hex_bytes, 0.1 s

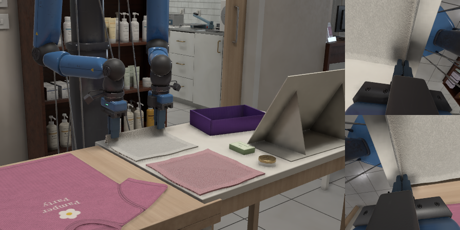R -193 457 1439, -2 100 3, 60 4 -80, 6. L -40 457 1554, -2 100 3, -60 -3 80, 6. Base. Camera 1272, 0 26 97, 100 -2 0

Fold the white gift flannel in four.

7F88407AC850804803FFF7FB7C67BD7E2801801ECA800800800
